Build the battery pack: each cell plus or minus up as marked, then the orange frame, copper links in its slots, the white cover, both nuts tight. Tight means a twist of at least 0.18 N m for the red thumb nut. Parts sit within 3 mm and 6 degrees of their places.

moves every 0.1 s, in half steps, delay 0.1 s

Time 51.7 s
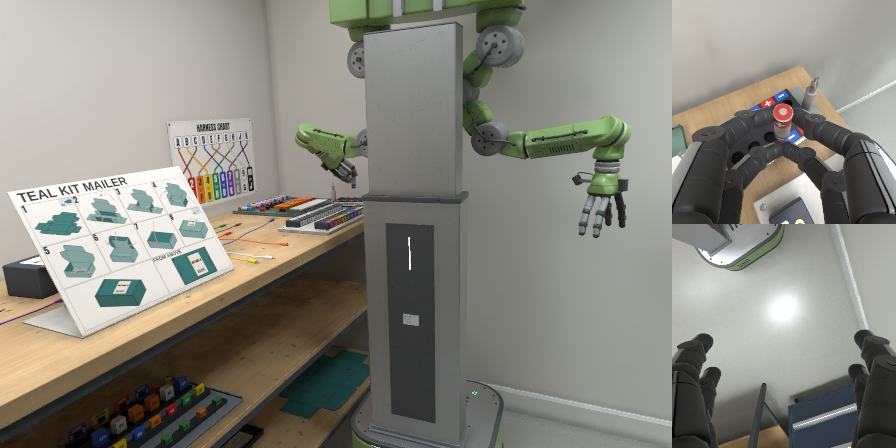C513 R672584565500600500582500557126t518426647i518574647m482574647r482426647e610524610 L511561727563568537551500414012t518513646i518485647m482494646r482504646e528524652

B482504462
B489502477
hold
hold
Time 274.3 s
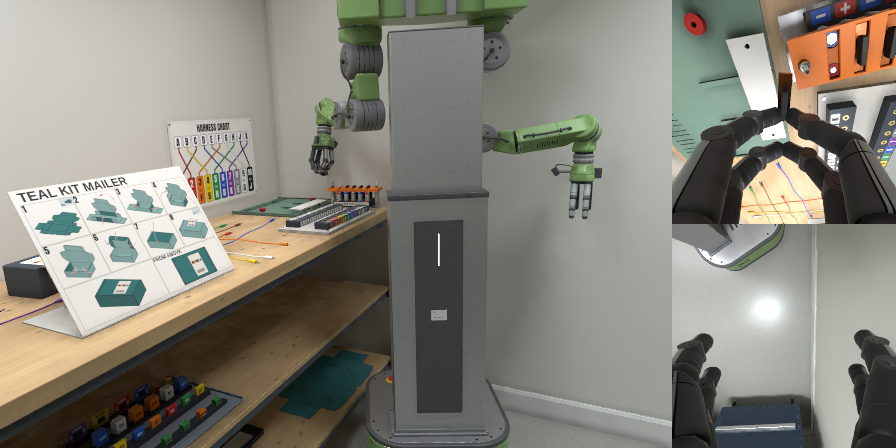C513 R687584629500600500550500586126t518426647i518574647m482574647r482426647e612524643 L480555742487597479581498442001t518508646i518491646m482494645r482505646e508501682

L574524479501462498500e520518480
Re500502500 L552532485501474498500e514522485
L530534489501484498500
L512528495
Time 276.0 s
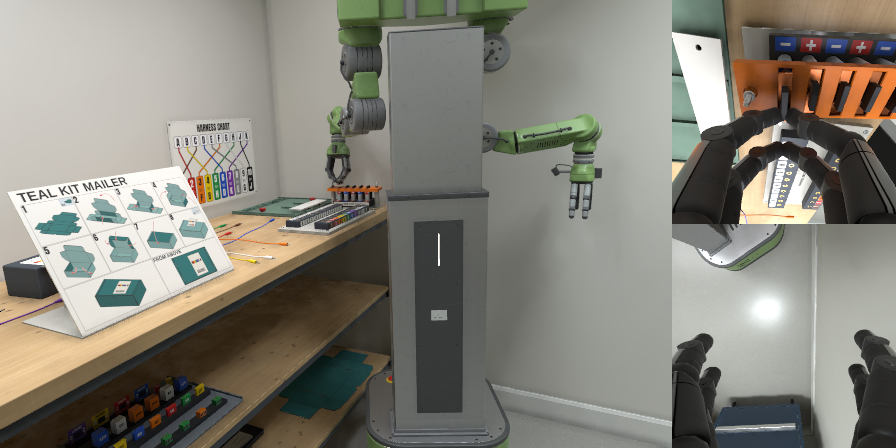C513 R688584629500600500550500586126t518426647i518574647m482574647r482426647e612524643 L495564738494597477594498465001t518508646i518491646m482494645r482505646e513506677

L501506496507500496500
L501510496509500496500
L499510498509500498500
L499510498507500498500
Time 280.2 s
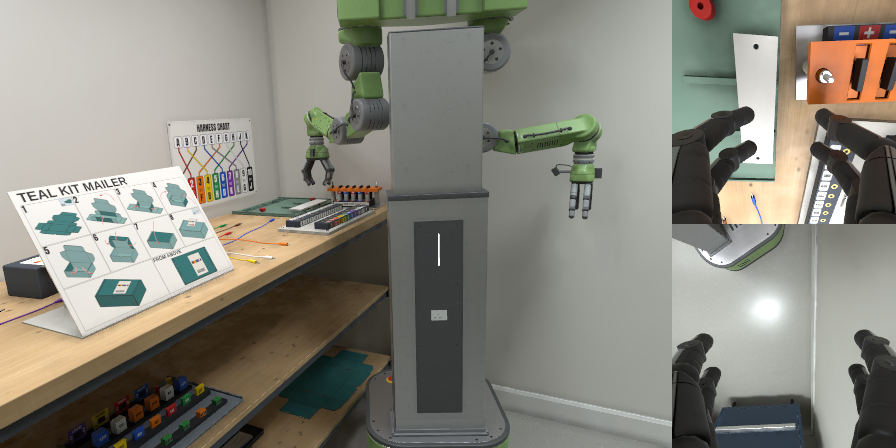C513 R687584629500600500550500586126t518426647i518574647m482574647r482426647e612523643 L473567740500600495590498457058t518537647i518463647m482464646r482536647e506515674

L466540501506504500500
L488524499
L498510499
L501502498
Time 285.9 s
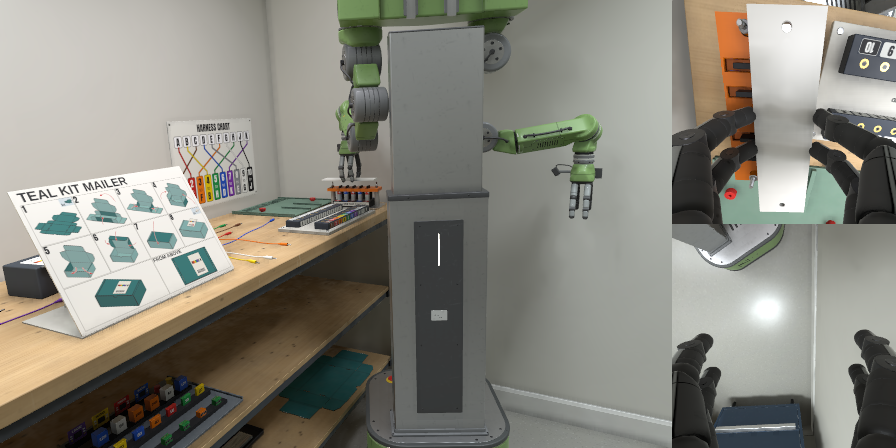C513 R688584628500600500550500586126t518426647i518574647m482574647r482426647e612523643 L508562729500600500464500407050t518533646i518467646m482467646r482533646e518519655

hold
hold
L500498506
L505498514
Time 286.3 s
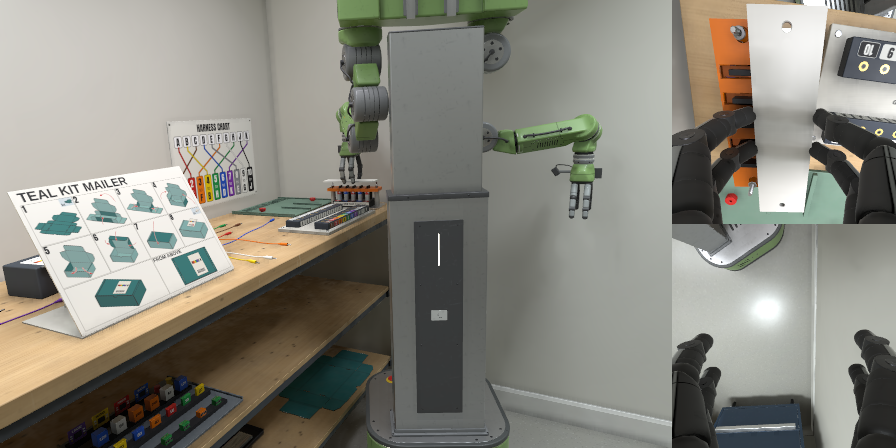C513 R688584629500600500550500586126t518426647i518574647m482574647r482426647e612523643 L509563728501600500463501407050t518533646i518467646m482467646r482533646e518520655

L512500526
L515500535
L513500535
L511502530500500500500
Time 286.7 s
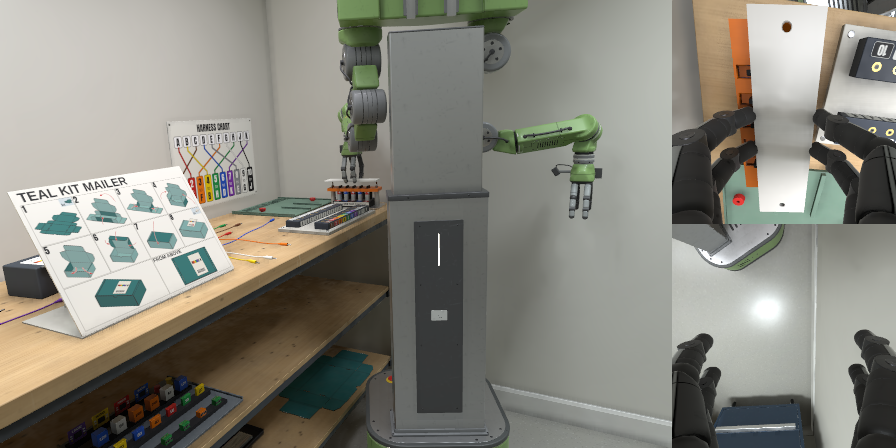C513 R688584629500600500550500586126t518426647i518574647m482574647r482426647e612523643 L511563734501600500463500407050t518533646i518467646m482467646r482533646e518519660

L507502519
L505502505
L501506498
L499508498
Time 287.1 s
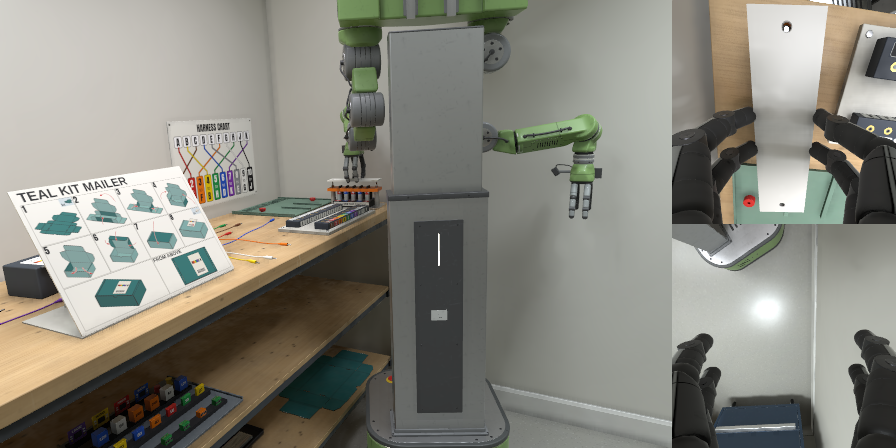C513 R688584629500600500550500586126t518426647i518574647m482574647r482426647e612523643 L513564738501600499463500407050t518533646i518467646m482467646r482533646e518519664

L498508499
L500510500
L501512498
L501512498
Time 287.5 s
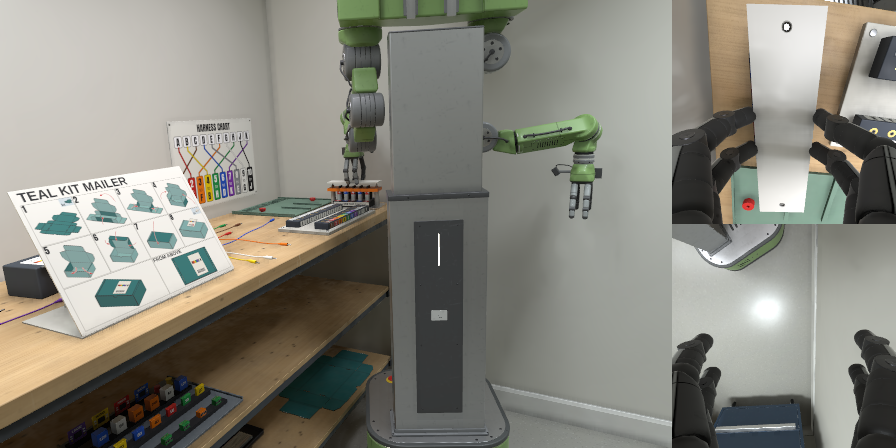C513 R688584629500600500550500586126t518426647i518574647m482574647r482426647e612523643 L513566738501600500463500407050t518533646i518467646m482467646r482533646e518520664

L499508498
L499504498
L501502498
hold
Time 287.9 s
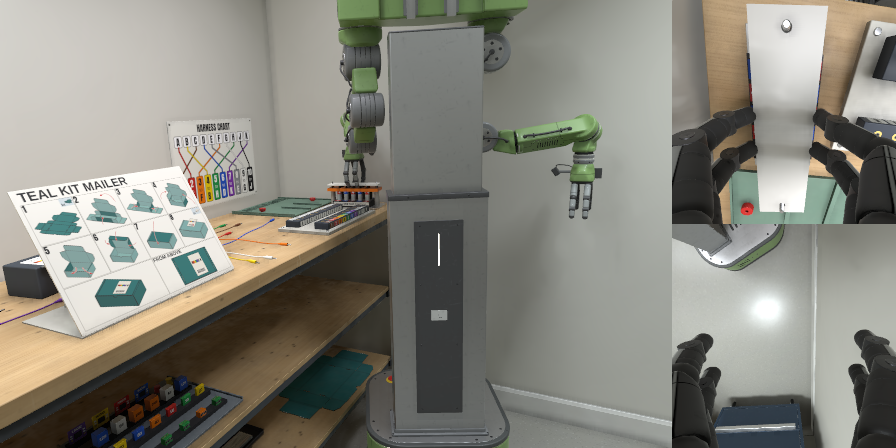C513 R688584629500600500550500586126t518426647i518574647m482574647r482426647e612523643 L513569738501600500463500407050t518533646i518467646m482467646r482533646e518521663

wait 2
Lt500492499i500512498m500512498r500488498
Lt500500501i500501500m500501500r500499500
Lt500501500i500499500m500499500r500501500
Lt500501500i500498500m500498500r500501500
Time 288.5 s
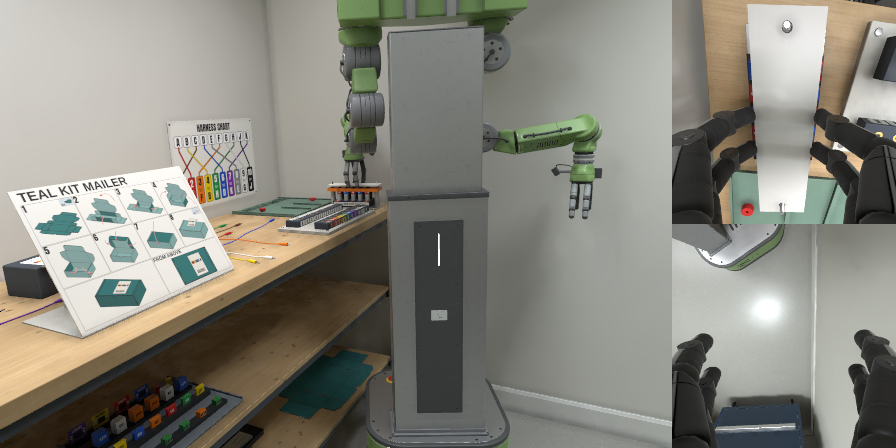C513 R688584629500600500550500586126t518426647i518574647m482574647r482426647e612523643 L513569738501600500463500407053t518535647i518466647m482466646r482535647e518521663

Lt500502499i500498500m500498500r500501500
Lt500502500i500498500m500498500r500502500
Lt500504500i500496500m500496500r500505500
Lr500504500
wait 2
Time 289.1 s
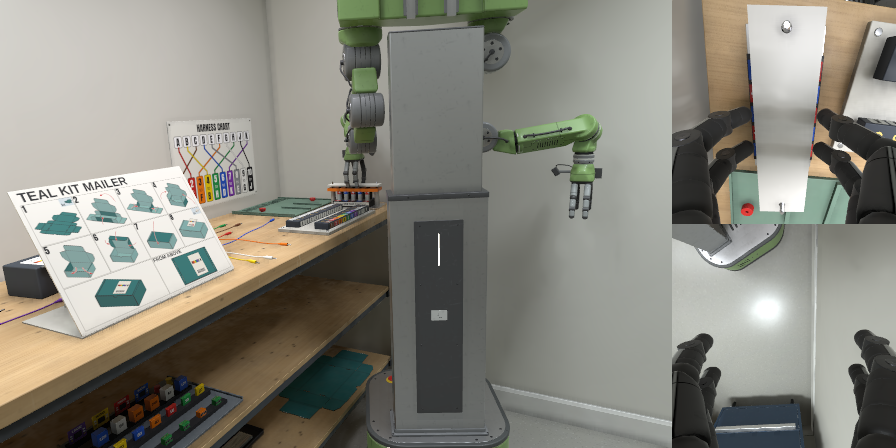C513 R688584629500600500550500586126t518426647i518574647m482574647r482426647e612523643 L513569738501600500463500407061t518539647i518462647m482462646r482539647e518521663

L498494499t500495500i500505500m500505501r500495500
L493484502
L485470508t500490500i500510500m500510500r500490500
L472454519t500488500i500512500m500512500r500488500
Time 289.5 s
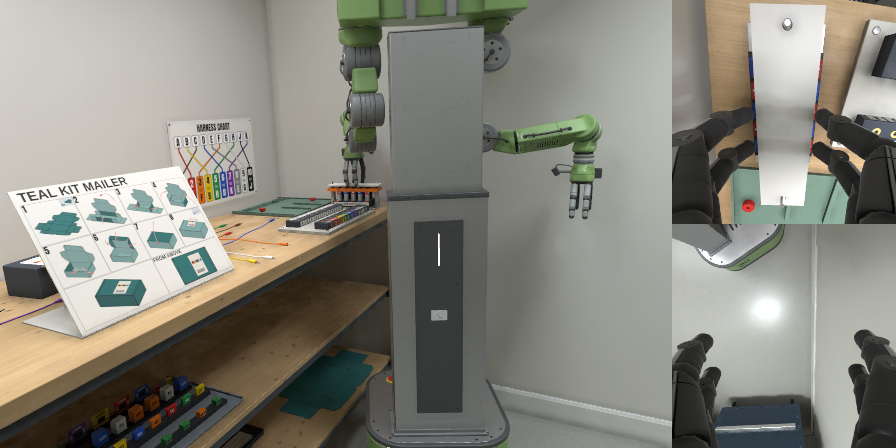C513 R688584629500600500550500586126t518426647i518574647m482574647r482426647e612523643 L511565739501600500463500407052t518534647i518466647m482466647r482534647e517520665

L456446534t500488500i500512500m500512500r500488500
L440452546t500488500i500512500m500512500r500488500
L430468552t500497499i500505499m500505499r500495499
L425486556t500491497i500512496m500512496r500488496
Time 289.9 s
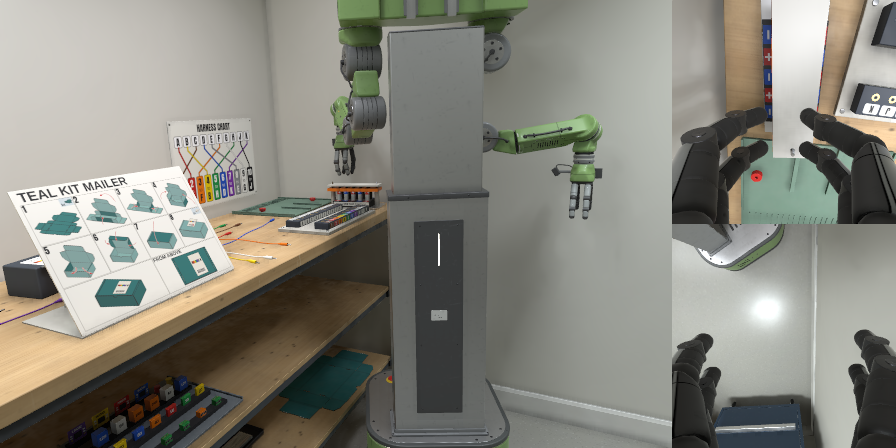C513 R688584629500600500550500586126t518426647i518574647m482574647r482426647e612523643 L502556747501600500463500407026t518520647i518478647m482478647r482522647e515514673

L420500559501498502500t500498500i500503500m500503500r500497500
L420510559t500495499i500506499m500506499r500494499
L420518559t500502502i500497502m500498502r500503502
L422524558t500498499i500503499m500504499r500497499
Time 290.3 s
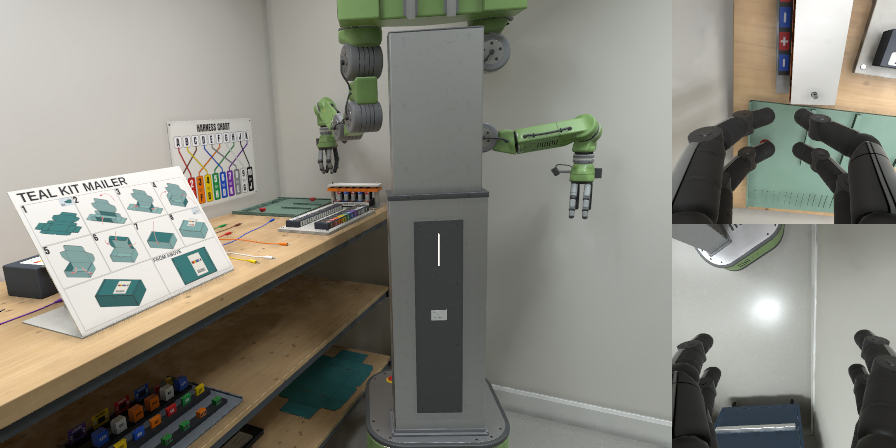C513 R687584629500600500550500586126t518426647i518574647m482574647r482426647e612523643 L484557760501600499464499407016t518516646i518484645m482484645r482516645e507511687

L427534555t500502501i500498501m500497501r500502501
L432544552m500498501
L438556545
L448564538
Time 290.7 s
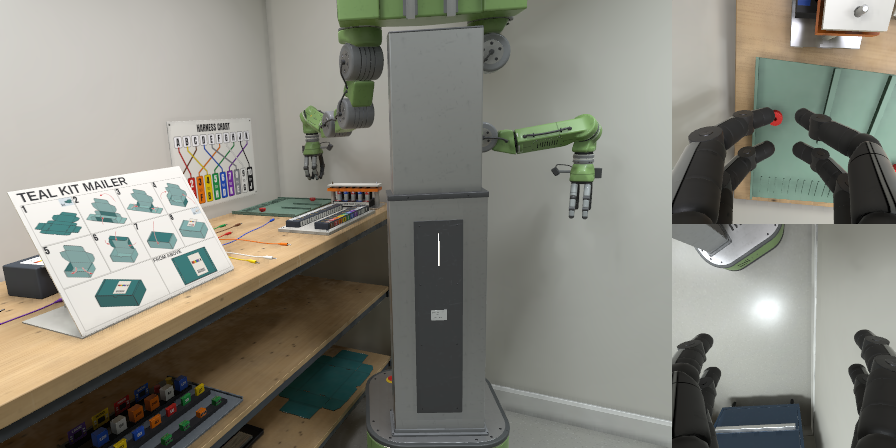C513 R687584629500600500550500586126t518426647i518574647m482574647r482426647e612523643 L467567774501600499464499407019t518518646i518483646m482483647r482517646e496507703

L462558527
L476542518
L487524509501498502500
L496510501
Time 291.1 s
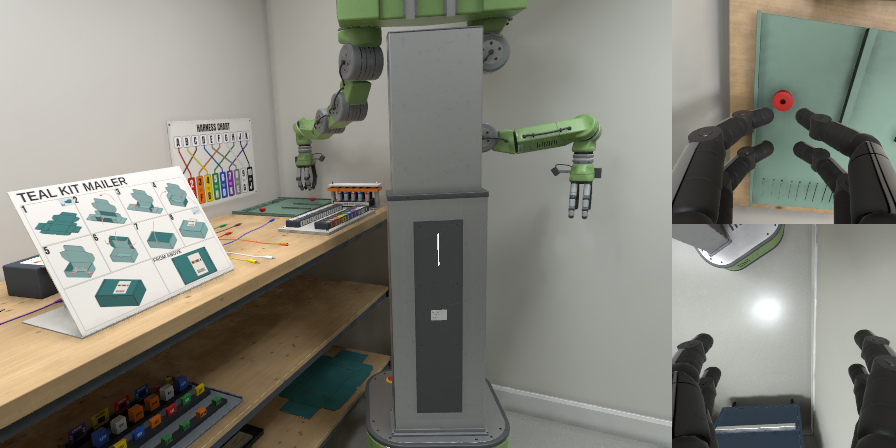C513 R687584629500600500550500586126t518426647i518574647m482574647r482426647e612523643 L461577778501600499464499407019t518518647i518483646m482482647r482518646e491505709

hold
hold
hold
hold
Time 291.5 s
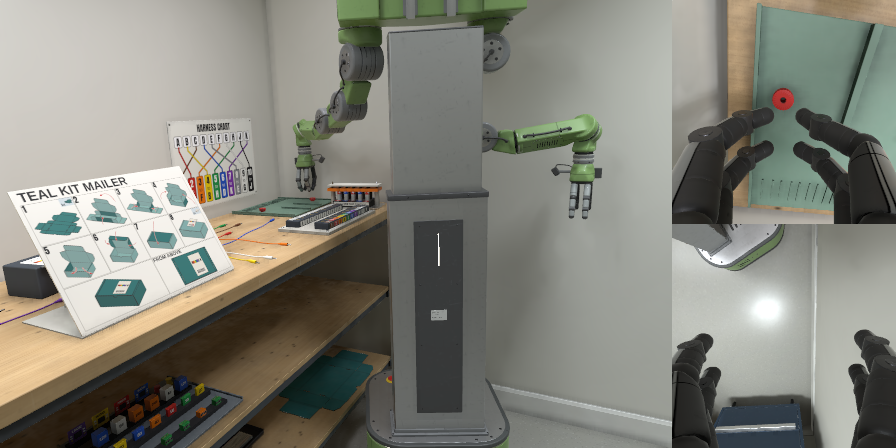C513 R687584629500600500550500586126t518426647i518574647m482574647r482426647e612523643 L460577778500600499465499406019t518518647i518483646m482482647r482518646e491505709

hold
L502500499
hold
L502498499
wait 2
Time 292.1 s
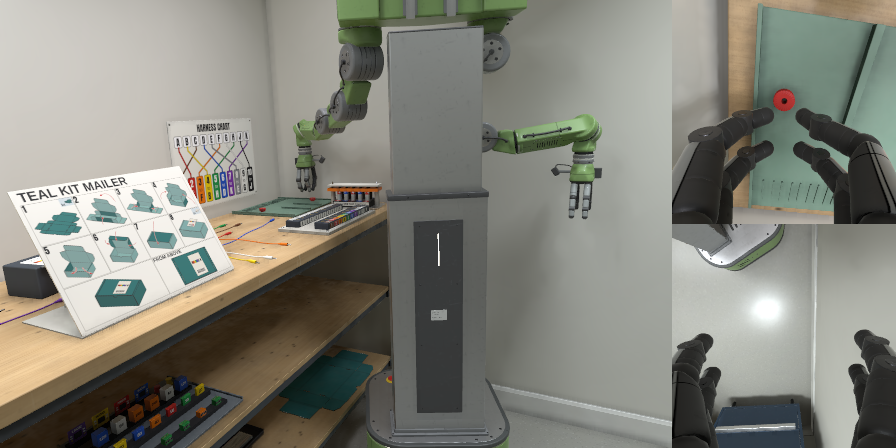C513 R687584629500600500550500586126t518426647i518574647m482574647r482426647e612523643 L461577778500600499465500406019t518518647i518483646m482482647r482518646e491505709

L507504496
L512510493
L519518491502502501500
L523522492
L519526493
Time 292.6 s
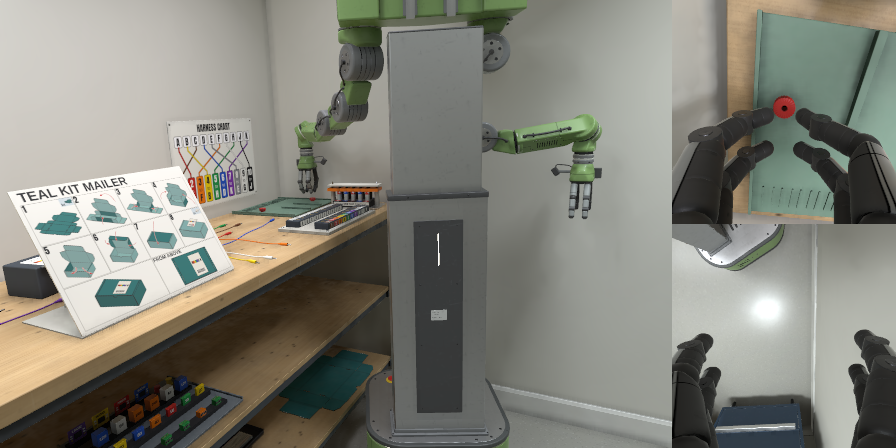C513 R687584629500600500550500586126t518426647i518574647m482574647r482426647e612523643 L464581777500600500464500407019t518518647i518483646m482482647r482518646e494509706

L510524494
L505520497
L503518497
L501512498
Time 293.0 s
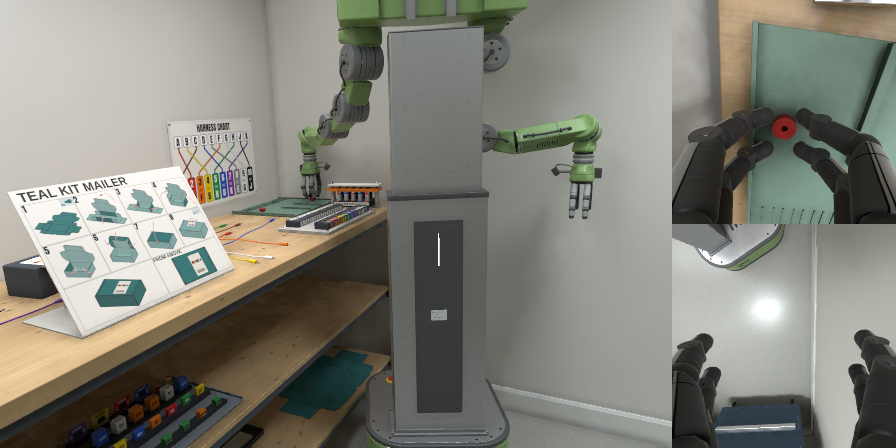C513 R687584629500600500550500586126t518426647i518574647m482574647r482426647e612523643 L466585777500600500464500407019t518518647i518483646m482482647r482518646e494510706

L501508496
L501502498
hold
hold
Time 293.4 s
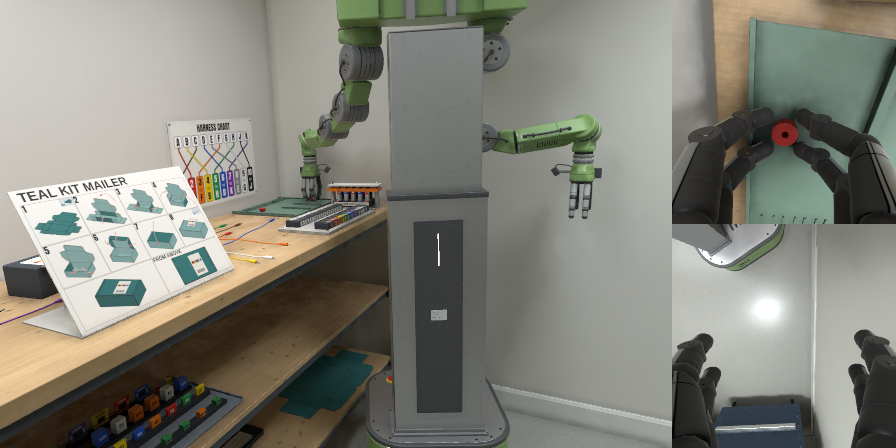C513 R687584629500600500550500586126t518426647i518574647m482574647r482426647e612523643 L466588777500600500464500407019t518518647i518483646m482482647r482518646e494510706

Lt500497500i500502500m500503500r500498500
Lt500495500i500504500m500505500r500496500
Lt500495500m500505500
Lt500495500i500504500m500506500r500496500
Lt500495500i500504500m500506500r500496500
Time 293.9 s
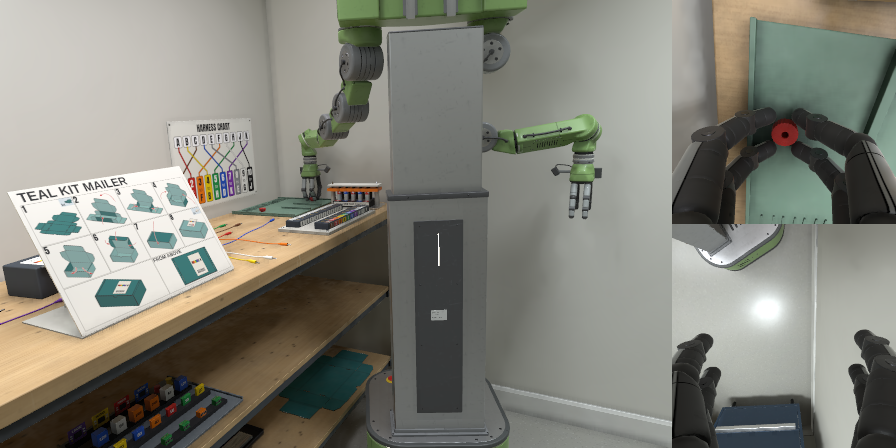C513 R687584629500600500550500586126t518426647i518574647m482574647r482426647e612523643 L466588777500600500464500407012t518514647i518485646m482486647r482515646e494510706

Lt500495500i500504500m500506500r500496500
Lt500495500i500504500m500506500r500496500
Lt500495500i500504500m500505500r500496500
Li500504500r500496500
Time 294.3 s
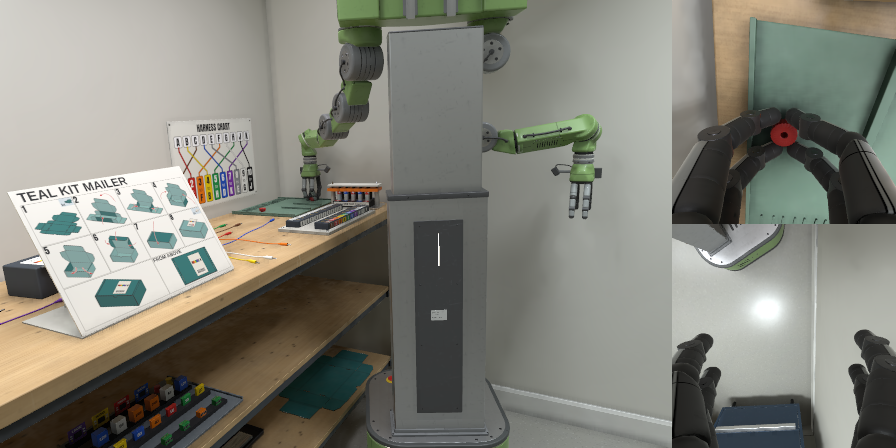C513 R687584629500600500550500586126t518426647i518574647m482574647r482426647e612523643 L466588777500600500464500407002t518508647i518490646m482492647r482510646e494510706

Li500505500r500496500
Li500503500r500497500
Lt500495498i500506498m500508497r500494498
Lt500491496i500511495m500513494r500489495
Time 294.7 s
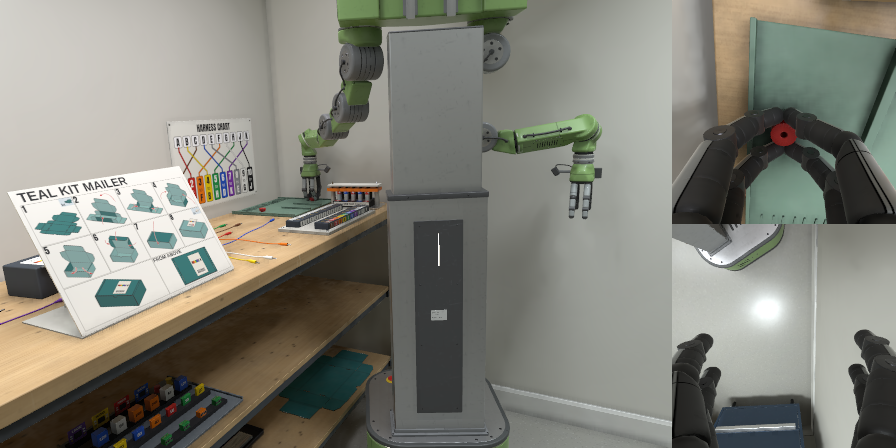C513 R687584629500600500550500586126t518426647i518574647m482574647r482426647e612523643 L466588777500600500464500407000t518506647i518492647m482494648r482508647e494510706

hold
hold
L501494498
L501488498
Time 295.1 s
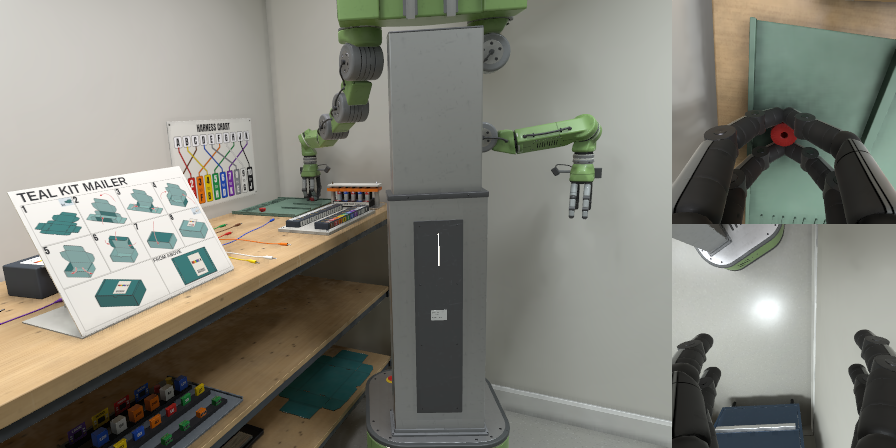C513 R687584629500600500550500586126t518426647i518574647m482574647r482426647e612523643 L466588777500600500464500407000t519504647i518493647m482496647r482507647e494510706

L501480498
L501476498
L501480496
L501486498
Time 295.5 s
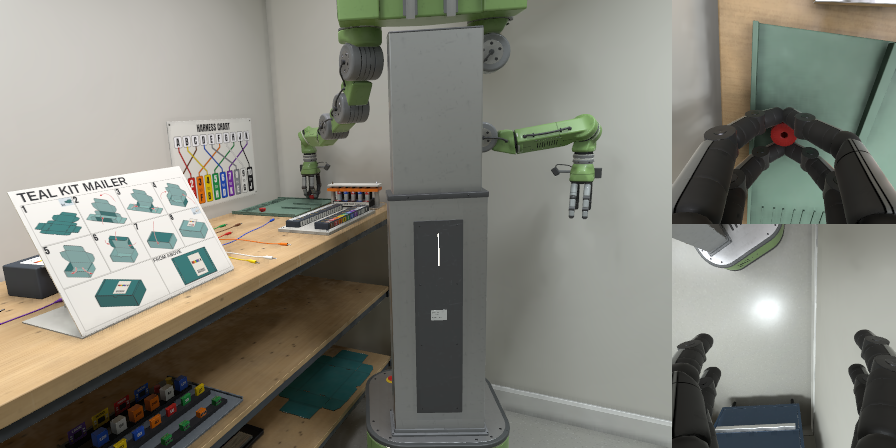C513 R687584629500600500550500586126t518426647i518574647m482574647r482426647e612523643 L466584777500600500464500407000t519504647i518493647m482496647r482507647e495510706

L501492498
hold
hold
Re500498500 L506488491500494500500e504510493
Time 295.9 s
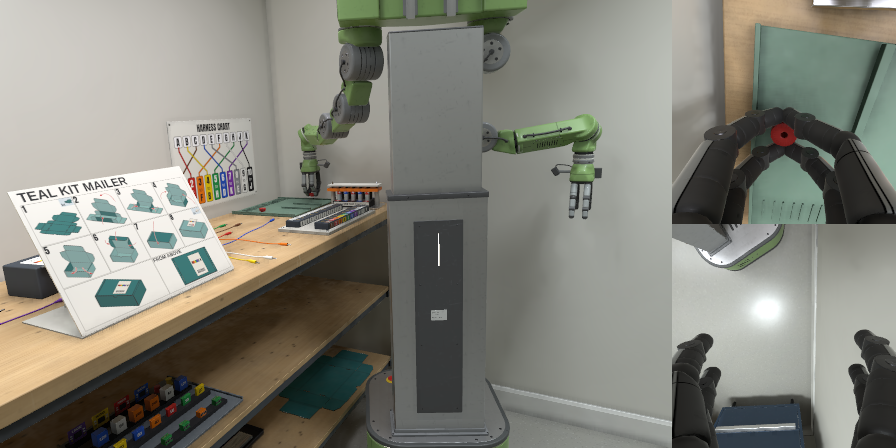C513 R687584629500600500550500586126t518426647i518574647m482574647r482426647e612523643 L466583777500600500464500407000t519504647i518493647m482496647r482507647e495510706

L514476487500490500500e510514486
L522466481500486500500e513514481
L525460478500482500500
L527458476500478500500
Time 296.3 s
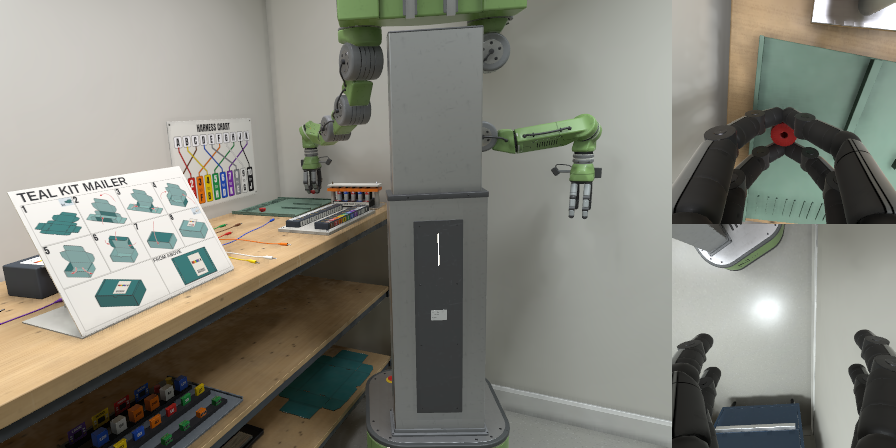C513 R687584629500600500550500586126t518426647i518574647m482574647r482426647e612523643 L468578775500600500470500405000t519504647i518493647m482496647r482507647e497512703

L530458475498476499500
L533458472498474499500
L537458469498470499500
L543460464499466498500
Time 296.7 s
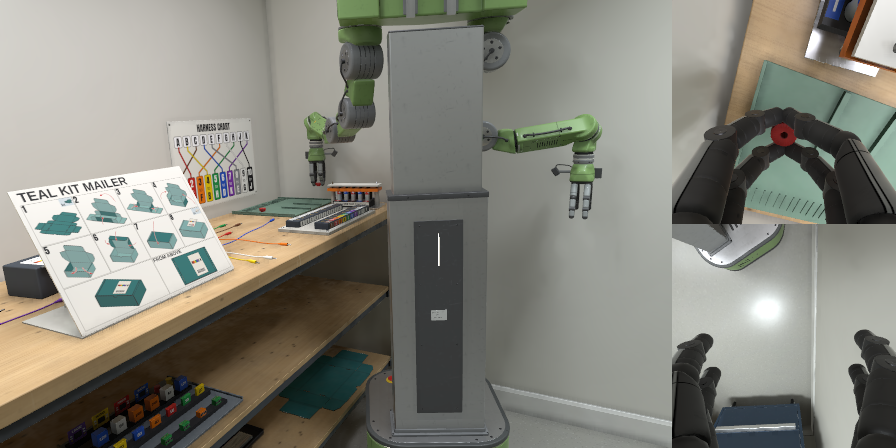C513 R687584629500600500550500586126t518426647i518574647m482574647r482426647e612523643 L475568769500600500491500400000t519504647i518493647m482496647r482507647e502514695

L549462457501460498500
L559464450498454499500
L567466444498448499500
L572468441498442499500
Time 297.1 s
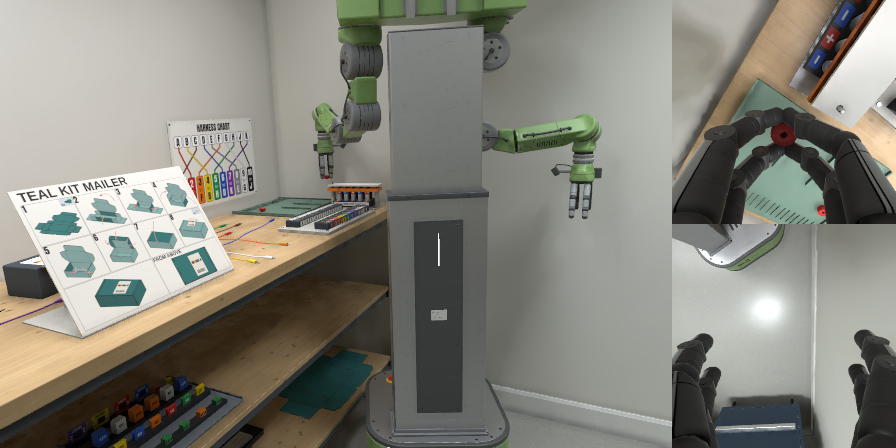C513 R687584629500600500550500586126t518426647i518574647m482574647r482426647e612523643 L485561761500600501517501401000t519504647i518493647m482496647r482507647e507513688

L575470435499438498500
L577472436499438498500
L575476435499438498500e527488439
L573482437499440498500e523500444
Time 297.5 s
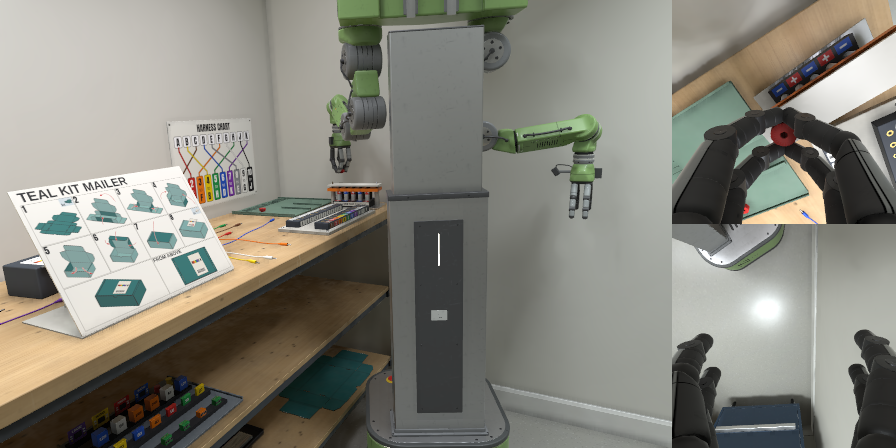C513 R688584629500600500550500586126t518426647i518574647m482574647r482426647e612523643 L503554746500600501563501422000t519504647i518493647m482496647r482507647e516510670

L570492440496442499500e519506445
Re500498500 L570504442496444499500e516516448
L567518444499446498500e512518449
L559530452499452498500e507514452
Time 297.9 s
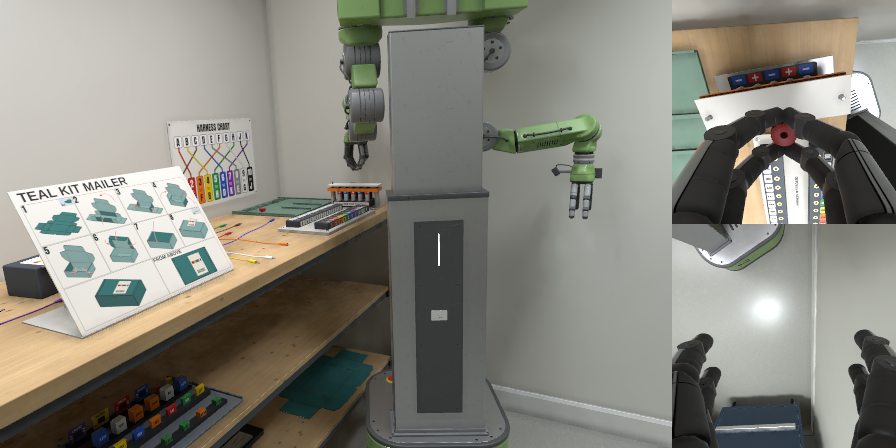C513 R688584629500600500550500586126t518426647i518574647m482574647r482426647e612523643 L518553733499600501589501455000t519504647i518493647m482496647r482507647e519513658

Re500498500 L546534461499462498500e502510461
L531528471498474499500
L519520482498484499500
L508510492
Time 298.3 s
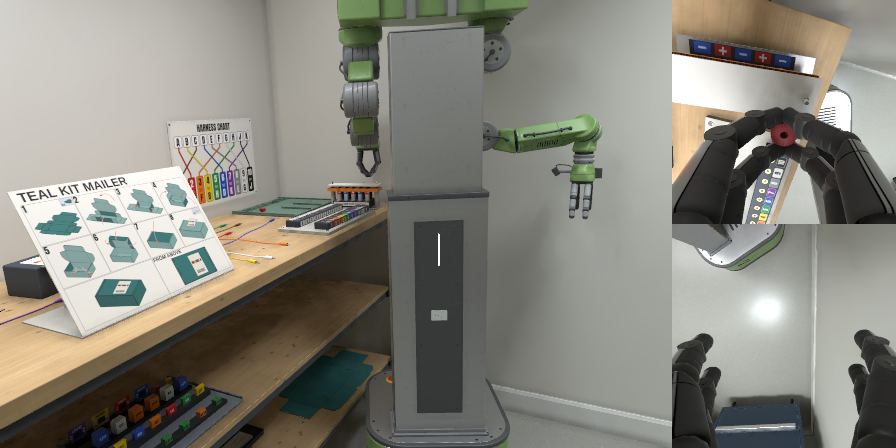C513 R688584628500600500550500586126t518426647i518574647m482574647r482426647e612522643 L527559726500600500598500479000t519504647i518493647m482496647r482507647e519515651

hold
hold
hold
hold
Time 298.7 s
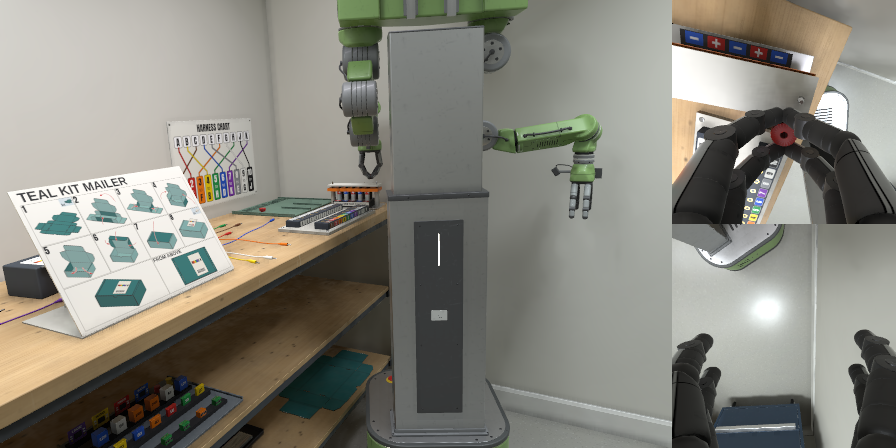C513 R688584629500600500550500586126t518426647i518574647m482574647r482426647e612522643 L528560725500600499598500481000t519504647i518493647m482496647r482507647e519515651

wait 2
L502502501500494500500
L505502503500486500500
L510504509500478500500
L515506512502472499500
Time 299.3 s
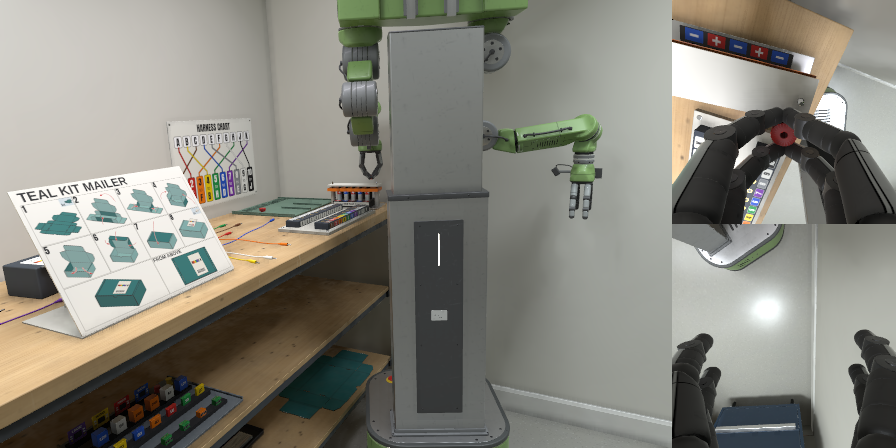C513 R688584629500600500550500586126t518426647i518574647m482574647r482426647e612522643 L529560726500600499599500488000t519504647i518493647m482496647r482507647e520514652

L517506513502468499500
L517506513500466500500
L513506512500470500500
L510504509502478501500
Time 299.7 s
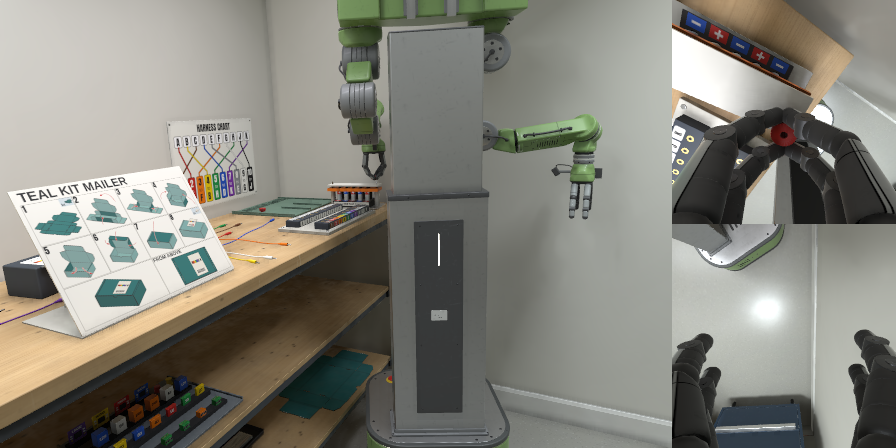C513 R688584629500600500550500586126t518426647i518574647m482574647r482426647e612522643 L532561729500600500600500509000t519504647i518493647m482496647r482507647e520513654

L505506503500488500500
L502506501
L501506498
L501508498502500499500
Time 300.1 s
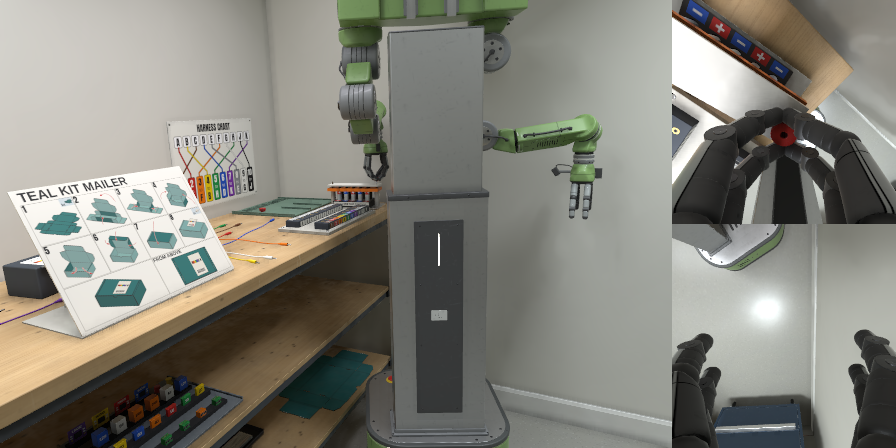C513 R688584629500600500550500586126t518426647i518574647m482574647r482426647e612522643 L534563730500600500598500519000t519504647i518493647m482496647r482507647e521513656

L498508499
L498508499
L498506499
L501504498
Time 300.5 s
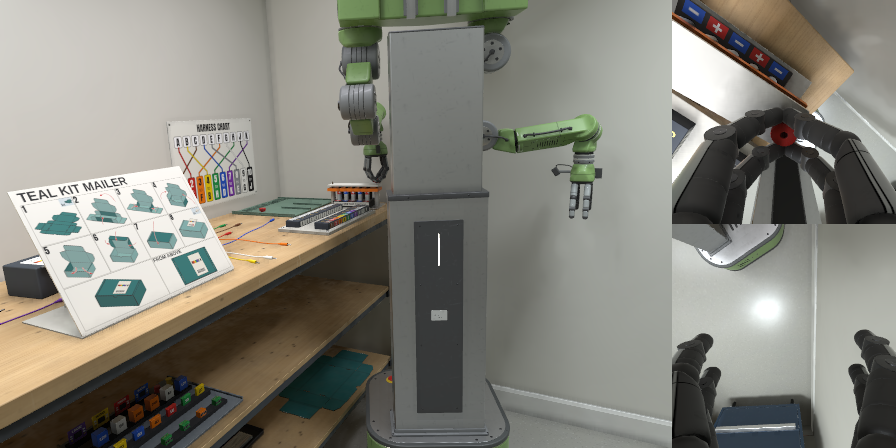C513 R688584629500600500550500586126t518426647i518574647m482574647r482426647e612522643 L534565730501600500598499520000t519504647i518493647m482496647r482507647e520514655

L501502498t500494497i500509496m500509495r500492496
Lt500495498i500507497m500508496r500493497
Lt500494497i500508496r500492496
Lt500493497i500509496m500510496r500491496
L499502498500508500500t499491496i500512494m500513494r500488495
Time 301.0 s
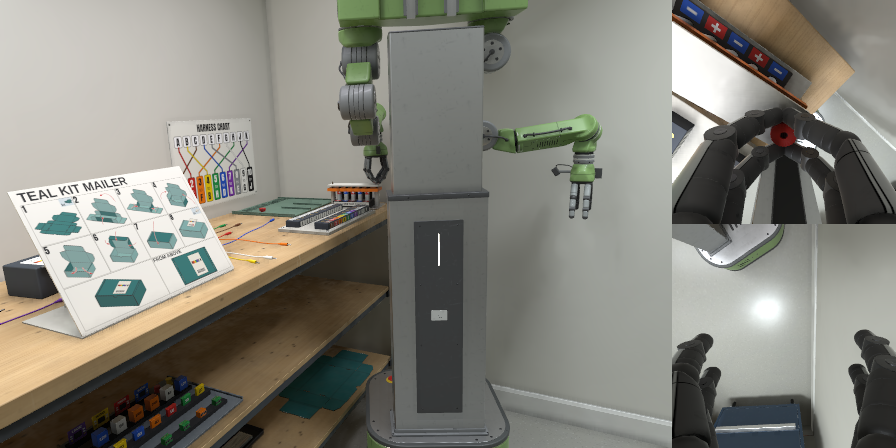C513 R688584629500600500550500586126t518426647i518574647m482574647r482426647e612522643 L534565730501600501598499519000t519504647i518492647m482495647r482507646e520515655

L499502498499546502500t499490495i500515493m500515492r500486493
L499500498499588502500m500516492
L499500498500606500500r500485493
L501500498500610500500
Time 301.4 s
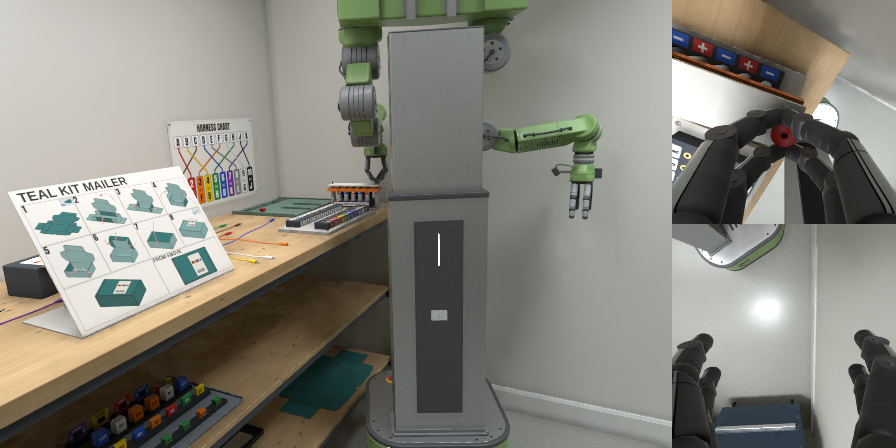C513 R688584629500600500550500586126t518426647i518574647m482574647r482426647e612522643 L534565730500600500599500486000t519502646i518494646m482498646r482506646e520516655

L501500498500612500500t500492496m500513493
L499498498500612500500
L498498499500610500500m500514493
L501500498500612500500m500513493
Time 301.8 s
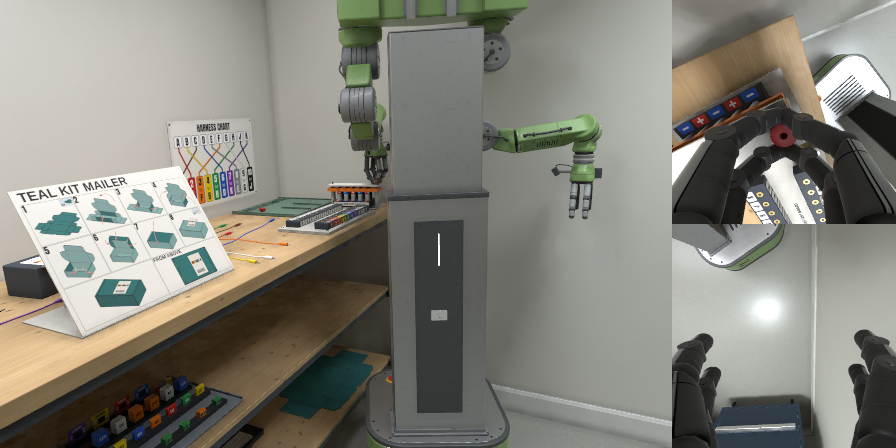C513 R688584629500600500550500586126t518426647i518574647m482574647r482426647e612522643 L534565730500600500556500417000t519502646i518494646m482498646r482506646e521519656

L501500498500610500500i500514493
L501500498500610500500m500514493
L501500498500612500500
L501500498500612500500m500513493
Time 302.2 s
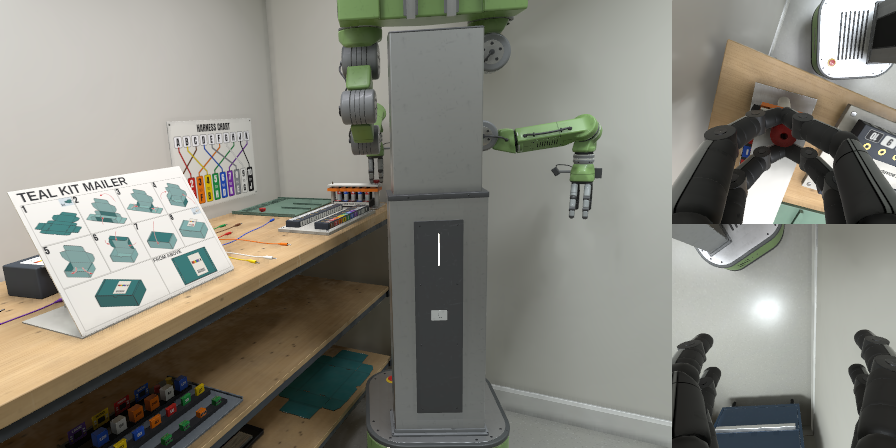C513 R688584629500600500550500586126t518426647i518574647m482574647r482426647e612522643 L534565730500600500477500403000t519502645i518494646m482498646r482506646e521522657

L501500498500612500500e500504500
Re500510500 L499498498500610500500e500494500
L499498498500610500500
L501500498502610501500e500504500
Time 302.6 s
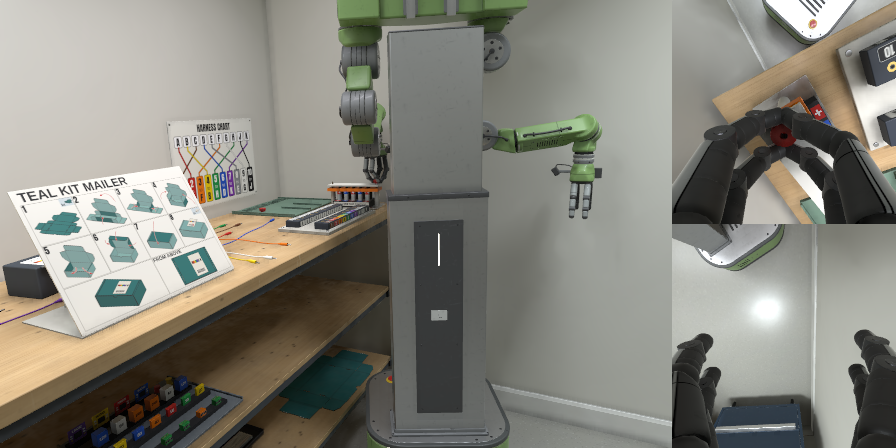C513 R688584629500600500550500586126t518426647i518574647m482574647r482426647e612523643 L533565730501600500412500453000t519502646i518493646m482498646r482506646e521524657

L501500498502612501500
L499498498500612500500e500500500
L499498498500612500500
L499500498502612501500m500514493e500500500
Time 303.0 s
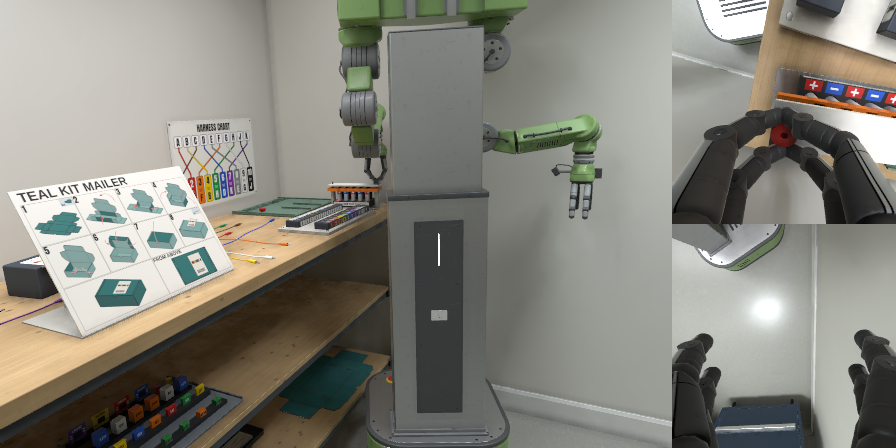C513 R688584629500600500550500586126t518426647i518574647m482574647r482426647e612523643 L534565730501600500410501543000t519502646i518494646m482498645r482506646e521525658

L499498498502612501500m500513493e499498498
L499498498502610501500e500498500
L499500498502610501500e499500502
L499498498500612500500e499500502
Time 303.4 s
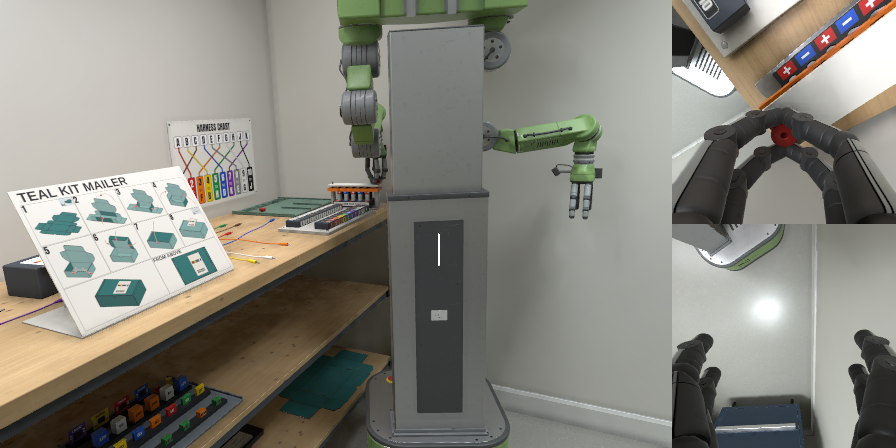C513 R688584629500600500550500586126t518426647i518574647m482574647r482426647e612523643 L534566730501600500471500596000t519502646i518494646m482498645r482506646e521525657

L499498498500612500500e499498502
Re500508500 L498500499502612501500r500486493e498498499
L499498498502610501500t499496497i500509495m500507496r500491495
L499498498502604501500t499505500i500500499m500496500r500501499
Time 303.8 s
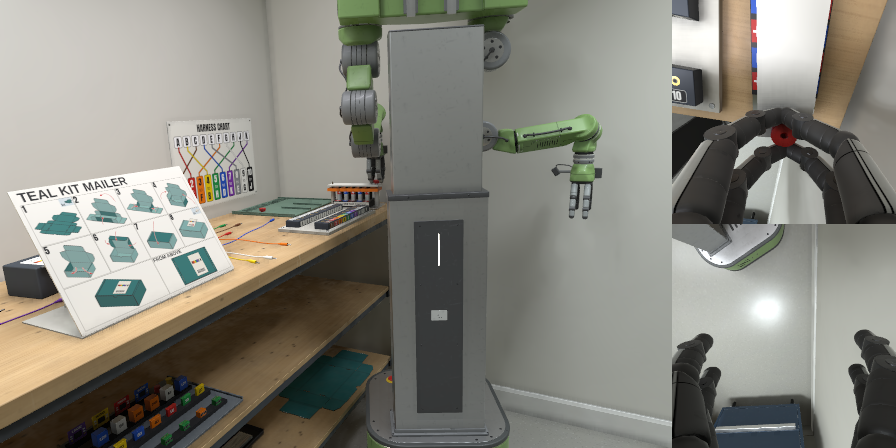C513 R688584629500600500550500586126t518426647i518574647m482574647r482426647e612524643 L534566730500600500552500586000t519502646i518494646m482499645r482506646e521525657

L500498500500566500500t499512501i500492501m500488501r500507500
L500498500500524500500m500488501
Lt500510501i500491501m500489501
Lt500504500i500496500m500493501
